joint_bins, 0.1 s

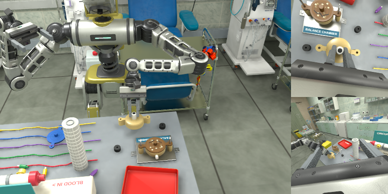R joints 35 41 35 140 -80 89 9, 326 -223 399, 65 75 -13, 75 -66 1, 110. L joints 73 45 -80 132 -130 93 82, 414 135 97, 50 0 -87, -1 -100 0, 20. Torso joints 435. Camera 1296 166 867, -79 2 -61, 3 100 -2

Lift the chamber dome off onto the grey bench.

128 128 128 128 128 128 128 255 123 128 124 126 121 125 129 0 128
